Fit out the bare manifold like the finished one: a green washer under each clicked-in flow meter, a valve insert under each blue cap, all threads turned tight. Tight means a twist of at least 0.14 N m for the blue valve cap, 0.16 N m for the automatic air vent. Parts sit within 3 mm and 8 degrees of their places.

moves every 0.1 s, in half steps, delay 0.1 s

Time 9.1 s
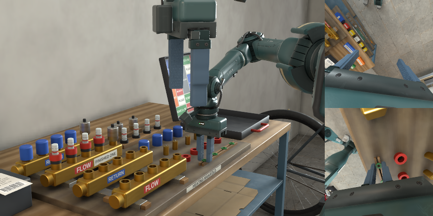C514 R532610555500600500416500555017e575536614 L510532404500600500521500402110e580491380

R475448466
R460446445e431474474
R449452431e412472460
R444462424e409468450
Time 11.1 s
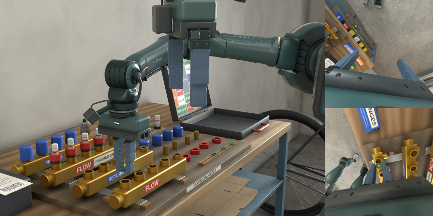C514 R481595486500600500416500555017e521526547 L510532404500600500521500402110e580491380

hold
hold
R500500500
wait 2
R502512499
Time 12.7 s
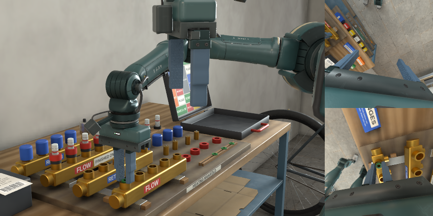C514 R481600485500600500416500555017e521528547 L510532403500600500521500402110e580491379

hold
hold
hold
hold
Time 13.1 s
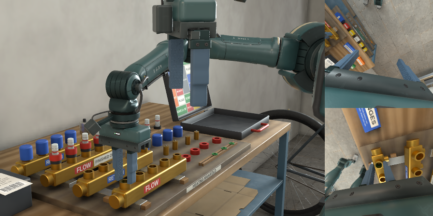C514 R481600485500600500416500555025e521528547 L510532403500600500521500402110e580491380

hold
R505490509
R514480519500500500508
R530480542
R546486564
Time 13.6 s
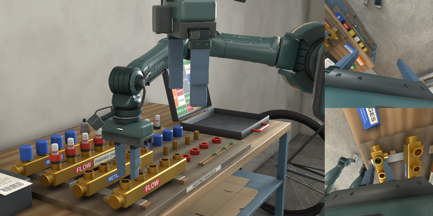C514 R486596492499600500416500555033e522525553 L510532403500600500521500402110e580491379

R554492577
R559496581
R561500585
R561502585
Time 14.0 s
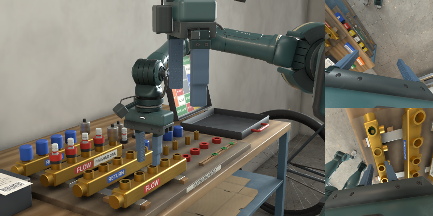C514 R497595508499600500416500555033e529523574 L510532403500600500521500402110e580491379

R562504586
R561504585
R561506585e566508582
R560508583e572512576
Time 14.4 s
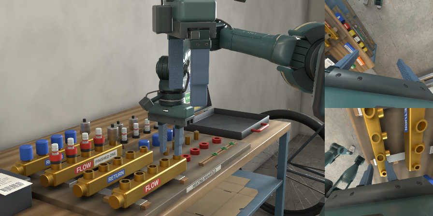C514 R512596529499600499416500555033e542525593 L510532404500600500521500402110e580491379

R561508585e581516572
R561508585
R560508583
R561510585
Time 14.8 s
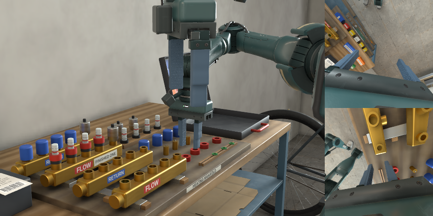C514 R525598547499600499416500555033e562531609 L510532404500600500521500402110e580491380

R561512585
R560514583
R556516576
R550518568
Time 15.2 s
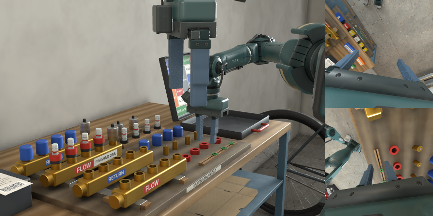C514 R537601562499600499416500555033e589541617 L510532404500600500521500402110e580491380

R534516548
R518514526
R506512510
R502508503
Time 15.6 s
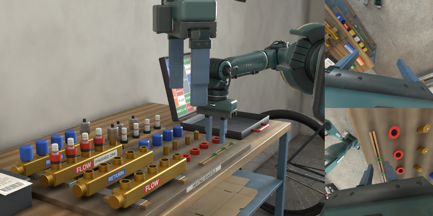C514 R542604569499600500416500555033e600545617 L510532403500600500521500402110e580491380

R500504500
hold
hold
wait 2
R499524498
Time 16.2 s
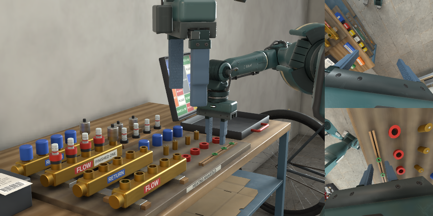C514 R542604569500600500416500555033e600545617 L510532403500600500521500402110e580491380

R496546498
R497542499
R500526500500500500500
R499514498
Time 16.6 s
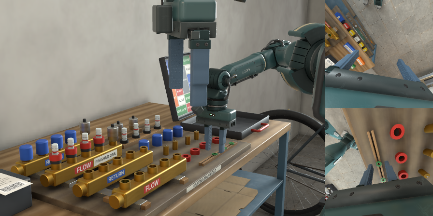C514 R541612569500600500416500555033e598543617 L510532404500600500521500402110e580491380

hold
R500502500
R500502500500500500481
Re496492500
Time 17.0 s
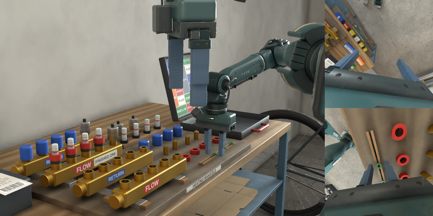C514 R541613569500600500416500555030e597543617 L510532404500600500521500402110e580491380

hold
hold
hold
hold
R497480495
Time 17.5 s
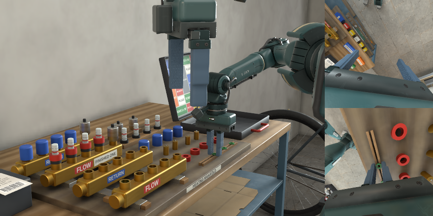C514 R541613569500600500416500555017e596542617 L510532404500600500521500402110e580491380

R489460486
R474452464
R459452443
R448458429
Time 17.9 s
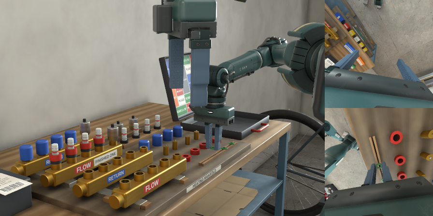C514 R536604562500600500416500555017e586539616 L511532404500600500521500402110e580491380

R443466422
R442474420
R439478418e391456452
R439482418
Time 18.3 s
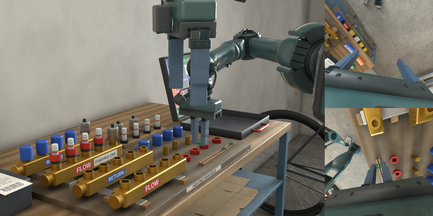C514 R523598544500600500416500555017e561531608 L510532404500600500521500402110e580491380

R439484418
R443488418
R441490419
R440492417
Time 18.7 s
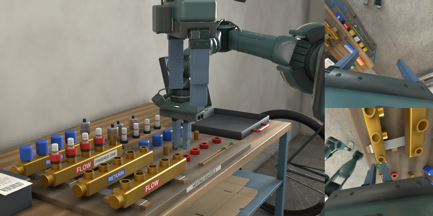C514 R512595529501600500416500555017e542525592 L510532404500600500521500402110e580491380

R440492417
R439494418
R439496418
R443498422e459496417
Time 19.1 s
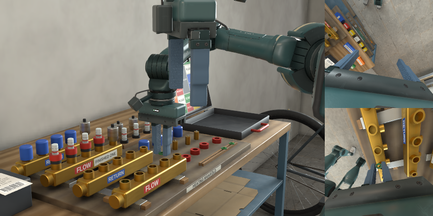C514 R498594511501600500416500555017e529524574 L510532403500600500521500402110e580491380

R451500431e469498425
R465504454e481504449
R479506473e490508471
R491506489e496500486
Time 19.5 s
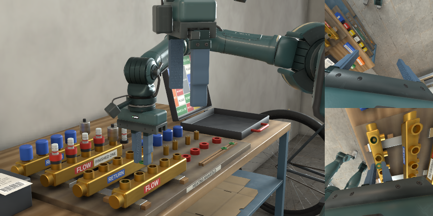C514 R489594498501600500416500555017e524525561 L510532403500600500521500402110e580491380

R496506498e500502500
Re500500500
hold
R500500500
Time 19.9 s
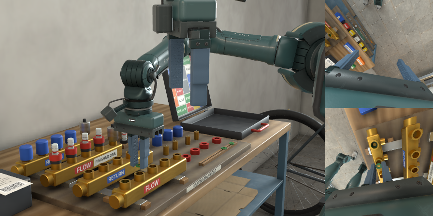C514 R488595497500600500416500555017e524525561 L510532403500600500521500402110e580491380

hold
hold
R500514500
R502524499
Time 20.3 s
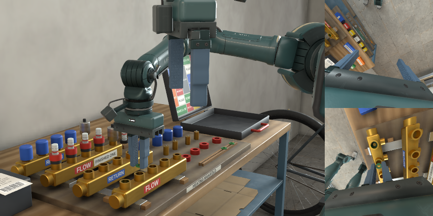C514 R488596497500600500416500555017e524525561 L510532403500600500521500402110e580491380

R502520499
R500508500
R500504500
R500504500
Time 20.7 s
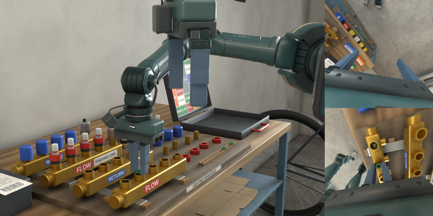C514 R488599497500600500416500555017e523526560 L510532403500600500521500402110e580491380

hold
hold
hold
R500500500500500500508
hold
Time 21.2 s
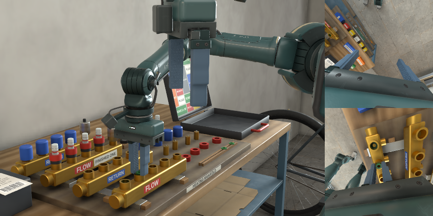C514 R488599497500600500416500555019e523527560 L510532404500600500521500402110e580491380

hold
hold
hold
hold
R507490508
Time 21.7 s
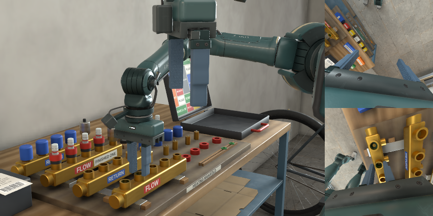C514 R488599497500600500416500555025e523527560 L510532403500600500521500402110e580491380

R514480519500500500509
R531480544
R548486567
R556494581
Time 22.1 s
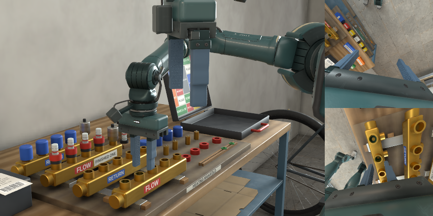C514 R495596506500600500416500555034e528524571 L510532403500600500521500402110e580491380

R558496584
R562500586
R562502586
R561504585
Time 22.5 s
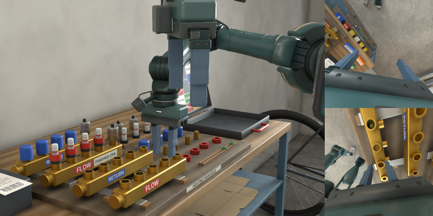C514 R508595524500600500416500555034e540525591 L510532404500600500521500402110e580491380

R562506586
R562506586
R562506586
R562508586
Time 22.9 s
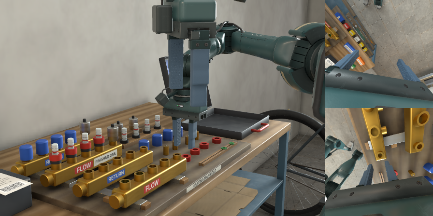C514 R520596541500600500416500555034e560531607 L510532404500600500521500402110e580491380

R562508586
R562508586
R562510586
R562514586e632548513
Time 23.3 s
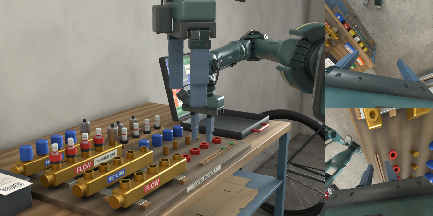C514 R534598560499600500416500554034e587539617 L510532404500600500521500402110e580491380

R563514584e630550498
R557514578
R550516570
R537518553501500497500
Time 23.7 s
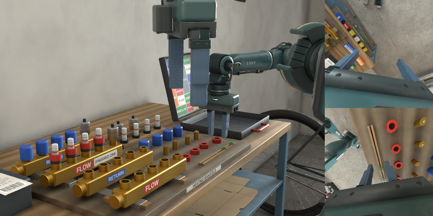C514 R548601579499600500416500554034e614548615 L510532404500600500521500402110e580491380

R522516529
R507512512
R502508503
hold
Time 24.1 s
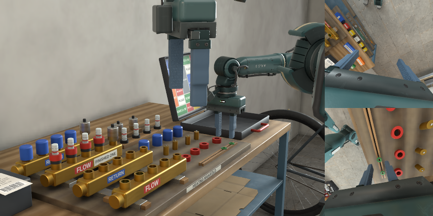C514 R550604583500600500416500554034e619548613 L510532403500600500521500402110e580491380

hold
hold
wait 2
R497524499
R496546498e492500502
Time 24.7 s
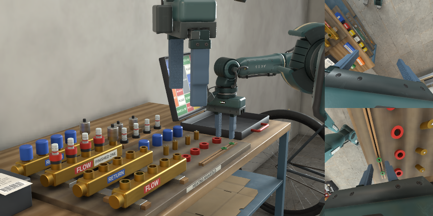C514 R550608583501600500416501554034e618547614 L510532403500600500521500402110e580491380

R497542499e497502502
R500528500e500504500
R500514500
hold
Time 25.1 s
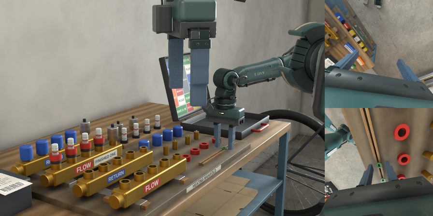C514 R550613583500600500416500554034e617548614 L510532403500600500521500402110e580491380

R500502500
R500502500500500500481
hold
hold
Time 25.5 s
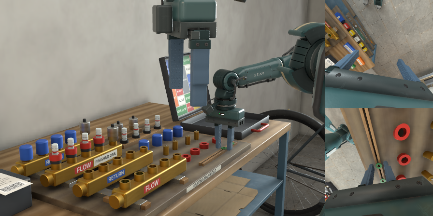C514 R550613583500600500416500554019e617548614 L510532403500600500521500402110e580491380

hold
hold
hold
R496480493500500500497
R488460484
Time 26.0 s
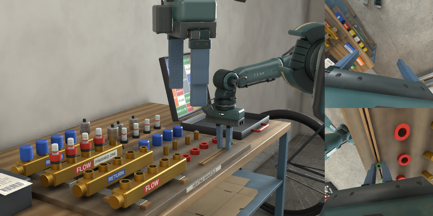C514 R550612582500600500416501554017e617548614 L510532404500600500521500402110e580491380

R473452463
R458452442
R446460430
R441466421
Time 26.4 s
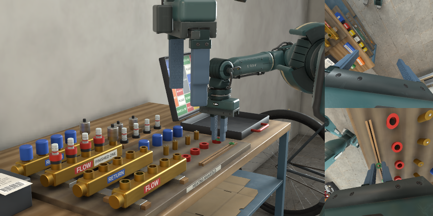C514 R540601569501600500416500554017e600544617 L510532404500600500521500402110e580491380

R440474417
R440478417499500503500
R437482416
R436484415
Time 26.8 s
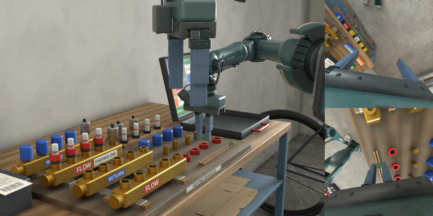C514 R528597553500600500416500554017e572534613 L510532404500600500521500402110e580491380

R439488415e390452445
R439490415
R437490416
R442492416
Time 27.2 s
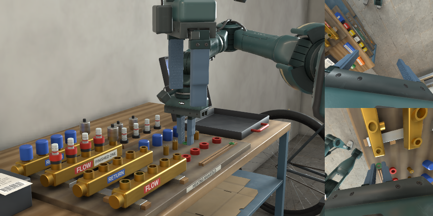C514 R513594532500600500416500555017e549525599 L510532403500600500521500402110e580491380

R440494417
R440496417
R442498420
R446500427e453492426
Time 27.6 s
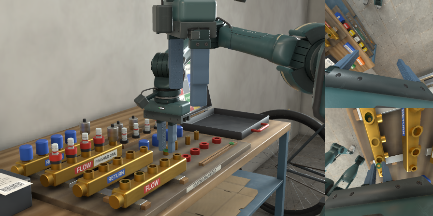C514 R501594516500600500416500554017e534523582 L510532403500600500521500402110e580491380

R463504447e470492446
R478504471
R491506489
R498506497
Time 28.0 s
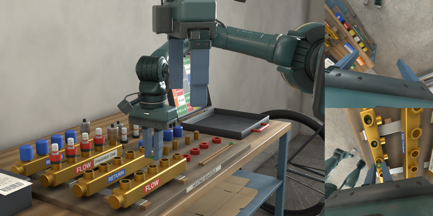C514 R496595508500600500416500554017e529522573 L510532404500600500521500402110e580491380

hold
R501502502
hold
hold
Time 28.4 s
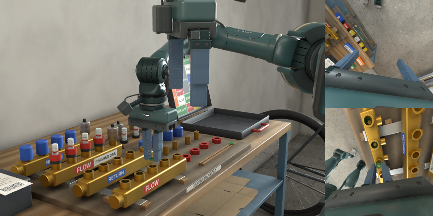C514 R496595508500600500416500554017e529522573 L510532404500600500521500402110e580491380

hold
R498512501
R499524503
R501520502
R500510500
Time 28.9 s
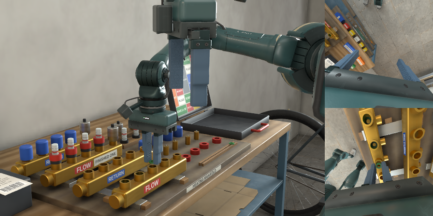C514 R496598509500600500416500554017e529524573 L510532403500600500521500402110e580491380

R500506500
R500504500
R500502500
hold
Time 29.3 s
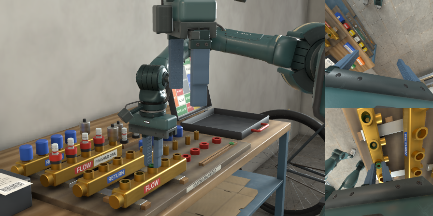C514 R496599508500600500416500554017e529524573 L510532403500600500521500402110e580491380

hold
R500500500500500500508
hold
hold
hold
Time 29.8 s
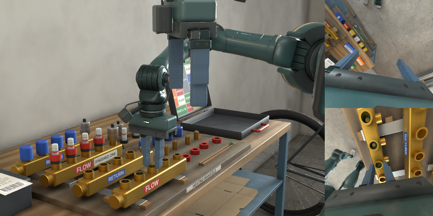C514 R496599508500600500416500554025e529524573 L510532403500600500521500402110e580491380

hold
hold
R505490509
R515480521500500500509
R531480544
